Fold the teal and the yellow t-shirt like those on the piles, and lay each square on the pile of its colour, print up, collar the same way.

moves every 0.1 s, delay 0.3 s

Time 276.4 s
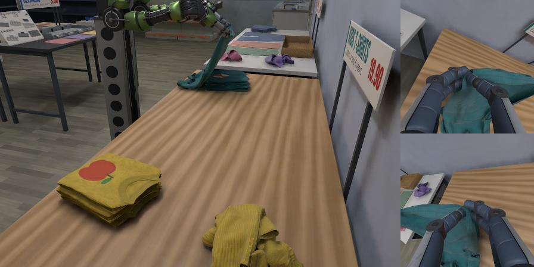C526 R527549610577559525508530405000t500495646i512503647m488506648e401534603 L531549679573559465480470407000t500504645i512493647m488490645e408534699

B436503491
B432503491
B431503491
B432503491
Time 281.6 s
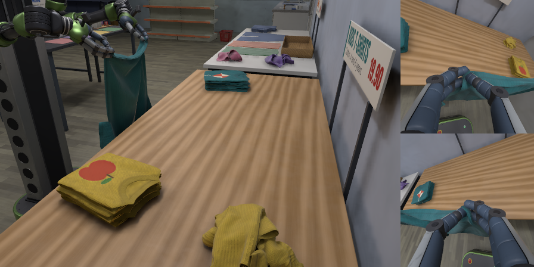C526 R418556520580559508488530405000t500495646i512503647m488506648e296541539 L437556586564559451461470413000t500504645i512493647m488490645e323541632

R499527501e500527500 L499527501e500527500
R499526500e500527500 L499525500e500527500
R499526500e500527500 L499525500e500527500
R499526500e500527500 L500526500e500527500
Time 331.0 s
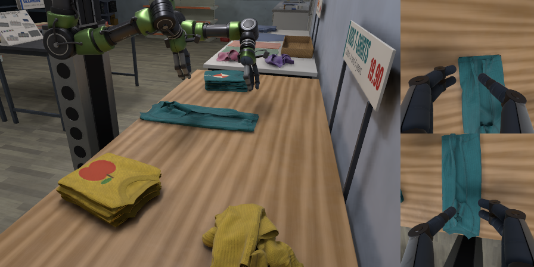C526 R489570520525596511484515402040t500471645i512528646m488528646e390543503 L553592543517594472456482412040t500529645i512472647m488472646e468538598

hold
R496504506499500501500t500504500i500496500m500496500
R493509513499500502500t500512500i500488500m500488500
R488517523499500503500
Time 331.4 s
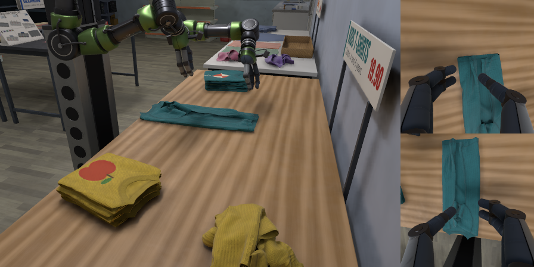C526 R490569519525596511484515402040t500471645i512528646m488528646e391543503 L553591543516594470455481413040t500529645i512472647m488472646e469538599

R485522530499499504500t500512500i500488500m500488500
R483526534499499504500t500504499i500497499m500497499
R482529535499500504500t500514494i500489496m500489496
R482530535500500504500t500502499i500498499m500498499
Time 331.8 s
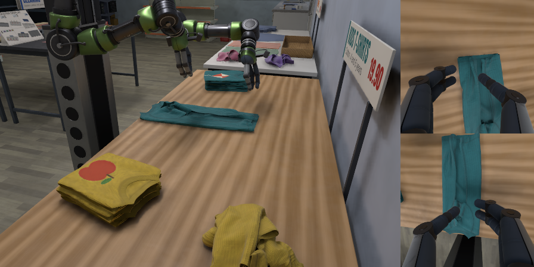C526 R488572524523597510484514402020t500481645i512518647m488518647e388542501 L553591543516594470455481413040t500529645i512472647m488472646e469538598

R481532533500500505500t500511495i500491497m500491497
R482533531499500505500t500496503i500502502m500502502
R482535530499500505500t500502500i500498500m500498500
R482537528499500505500t500511495i500490496m500490496
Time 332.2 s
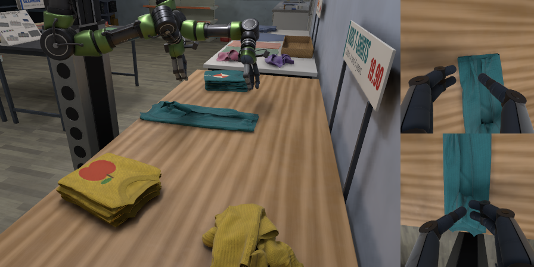C526 R482582535518598509483512402003t500490643i512510645m488511645e385542497 L553591543516594471455481413040t500529645i512472647m488472646e469538598

R482538525499500505500t500500501i500499500m500499500
R482540523499500505500t500505498i500495499m500495499
R483539520499500505500t500492504i500506503m500506503
R486535516499499504500
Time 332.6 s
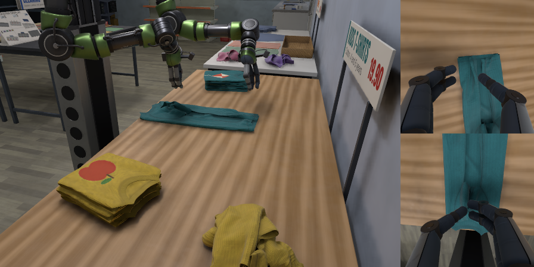C526 R477593545512599507483509402000t500496641i512505643m488505643e386541494 L553591543516594471455481413040t500529645i512472647m488472646e469538598

R489529510m500505502
R492524504500500502500
R494520498
R495517494
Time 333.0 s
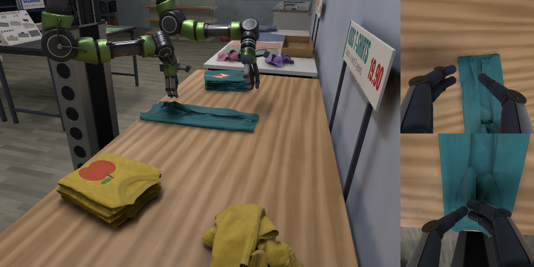C526 R471606551506600505483506402003t500490645i512510646m488510646e388542492 L553591543516594471455481413040t500529645i512472647m488472646e469538598

R496513491
R495510489
R495506488
R495504489
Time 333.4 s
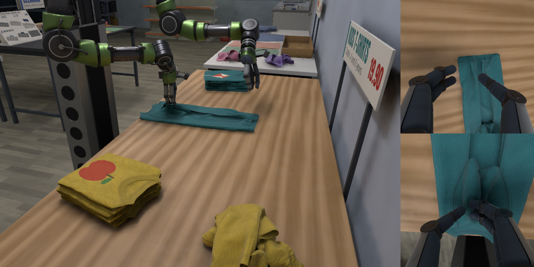C526 R470613550505600506482506402005t500488645i512511646m488511646e388542492 L553591543516594471455481413040t500529645i512472647m488472646e469538598

R496502490
R497501491
R497501492
hold
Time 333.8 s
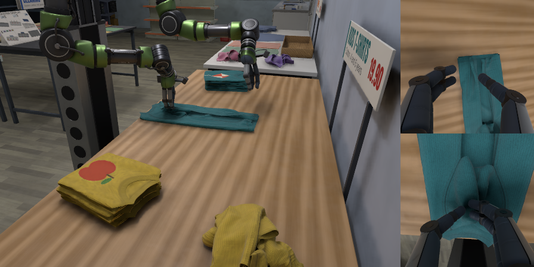C526 R468615547505600506482506402006t500488645i512511646m488511646e385541492 L553591543516594471455481413040t500529645i512472647m488472646e469538598

R499499497
R499495498
R500490497
R500484497
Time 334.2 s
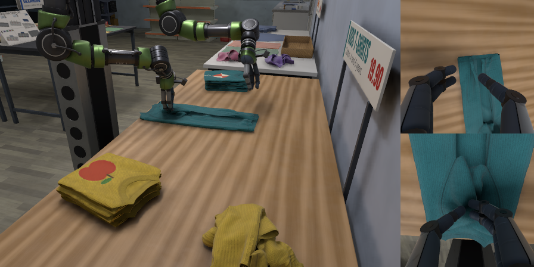C526 R468615544505600506482507402006t500488645i512511646m488511646e384541493 L553591543516594471455481413040t500529645i512472647m488472646e469538598

R501478497
R503474495500499499500
R506470493500498497500
R511467489501497495500
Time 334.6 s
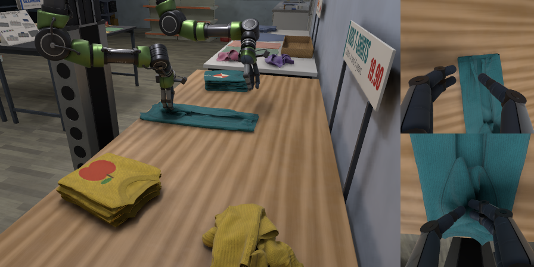C526 R468612543505600506482506402006t500488645i512511646m488511646e383541493 L553591543516594471455481413040t500529645i512472647m488472646e469538598

R514465487502497493500
R517463485502496492500
R518464485502496491500
R514474489501496493500
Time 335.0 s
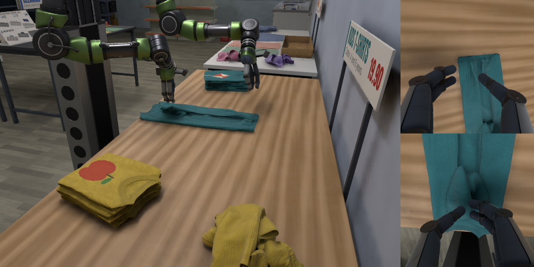C526 R471602541508599506485508401006t500488645i512511646m488511646e381540494 L553591543516594470455481413040t500529645i512472647m488472646e469538598

hold
hold
hold
R499499500
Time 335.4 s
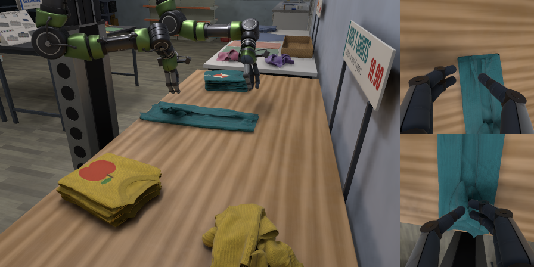C526 R476592537517598509490511401006t500488645i512511646m488511646e381540496 L553591543516594471455481413040t500529645i512472647m488472646e469538598

hold
R499502500 L499502500
R499509500e501509500 L499508500e500508500
R499517500e501517500 L499516500e500517500
R499521500e501524500 L499521501e500523500
R499519500e501522500 L499519501e500521500
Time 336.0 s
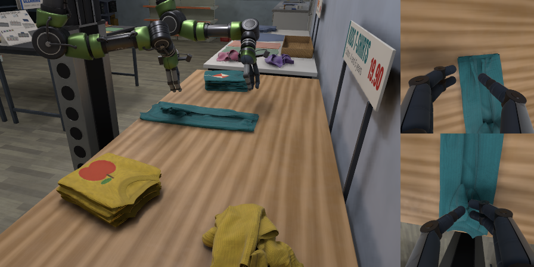C526 R477592536517598509491511401006t500488645i512511646m488511646e381541496 L553592543516594471455481413040t500529645i512472647m488472646e469538598

L499512501
L499505500
hold
hold
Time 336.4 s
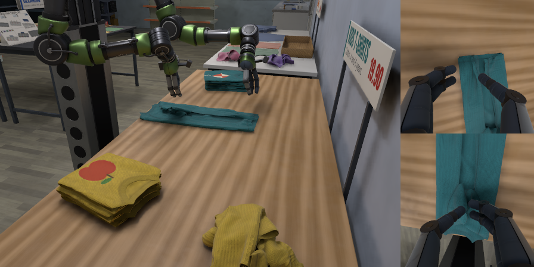C526 R477598536517598509491511401006t500488645i512511646m488511646e381548496 L553598543516594471455481413040t500529645i512472647m488472646e469545599

R506500496t500491500i500509500m500509500 L500501499500501500500
R514499491500499499500t500483500i500517500m500517500 L502502499500502500500
R525497483500497498500 L503504498501505501500
R534496477500496496500 L504506498501506501500
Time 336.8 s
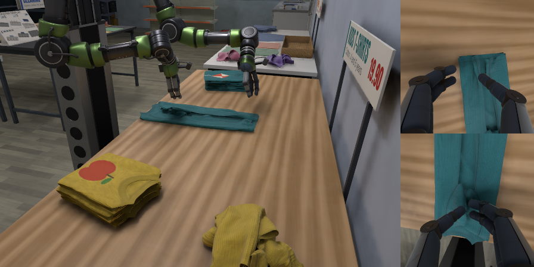C526 R477599536517598509491511401006t500488645i512511646m488511646e381548496 L553599543516594471455481413040t500529645i512472647m488472646e469545598

R539496474500496496500 L505507498502507501500
R542496473500496495500 L506507497502508500500
R542497474500496496500 L505507497502508501500
R543498474500496496500 L504507497501508501500
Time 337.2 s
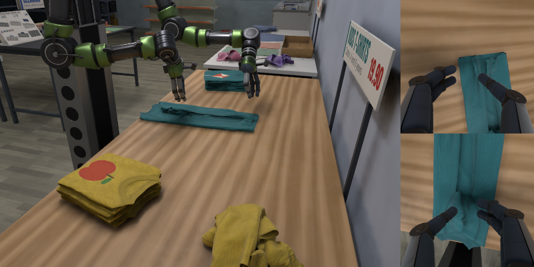C526 R485598531520598510494512401038t500472645i512527646m488527646e389550500 L554600543514594470450481415040t500529645i512472647m488472646e473543597

R543499475501495496500 L503508498501507501500
R544501476501495497500 L503507498501507501500
R544502477501495498500 L503507498502506501500
R545503478500495498500 L503507498502506500500
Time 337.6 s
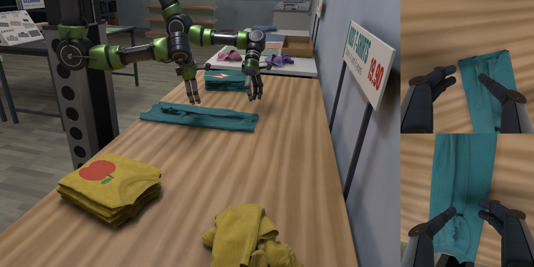C526 R499597522523596512499512401039t500471645i512528646m488528646e402551502 L556603542511595471443482420040t500529645i512472647m488472646e478540596

R546505479500495499500 L502508499502505500500
R546506480500495499500 L501507499501505500500
R546508482501495500500 L501508499502504501500
R546510483501494501500 L501508499502504501500
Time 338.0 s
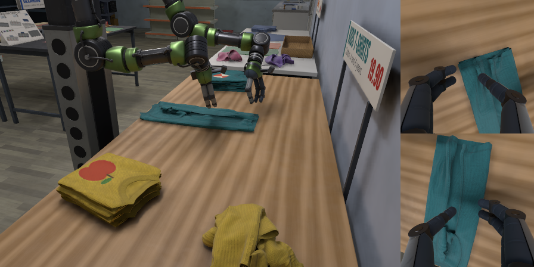C526 R514598515525596514505514401039t500471645i512528646m488528646e418551500 L557606541508596472438483424040t500529645i512472647m488472646e483537594

R545513484500494502500 L500509500502504501500
R545517485500493503500 L499510500502504501500
R541523487499493504500 L499511500502503501500
R536528489499493504500 L499512500503503501500
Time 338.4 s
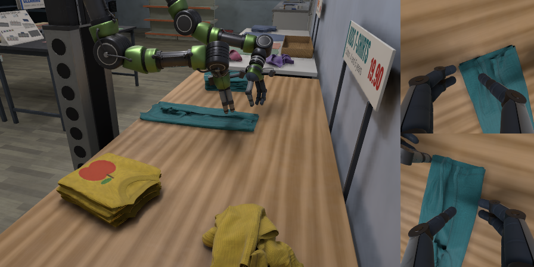C526 R530601509523596517511515402039t500471645i512528646m488528646e436546496 L558609541506596474434484426040t500529645i512472647m488472646e486535592

R525528492498494504500 L499511500503503501500
R515525495498495504500 L498509501
R506516498
R501508500 L498502501
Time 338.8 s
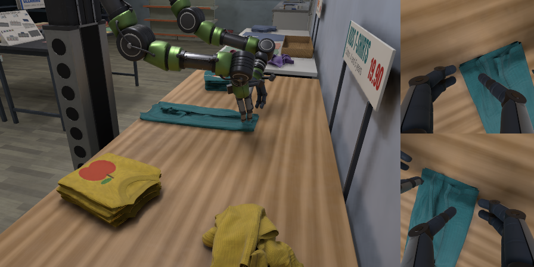C526 R544609505518597518518515403039t500471645i512528646m488528646e456536492 L558613541504597476432485428040t500529645i512472647m488472646e490532591

hold
hold
hold
hold
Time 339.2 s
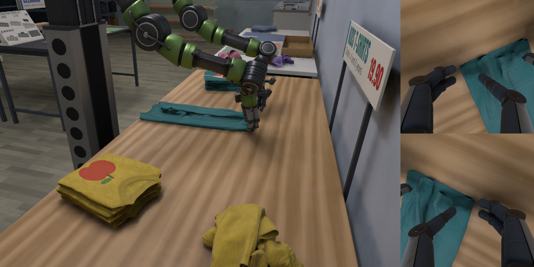C526 R546615504514597517521514403039t500471645i512528646m488528646e462532492 L558615541503597477431485429040t500529645i512472647m488472646e491531590

hold
hold
R498498500
hold
L498499500
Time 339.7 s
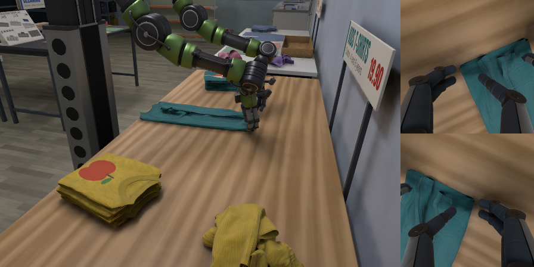C526 R546615504514598517521514403039t500471645i512528646m488528646e462532492 L558615541503597477431485429040t500529645i512472647m488472646e492531590

hold
R499499500
hold
hold
R499504500 L499504500
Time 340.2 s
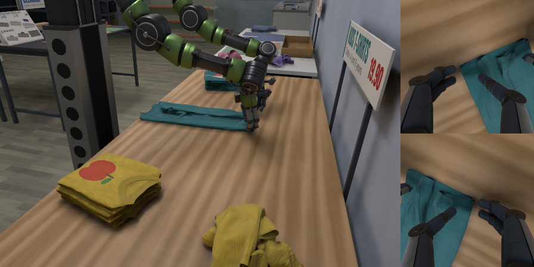C526 R546615504514598517521514403039t500471645i512528646m488528646e462532492 L558615541503597477431485429040t500529645i512472647m488472646e491531590

R498508500 L499508500
R499512500 L499512500
R499513500 L499513501
R499510500 L499509501
hold
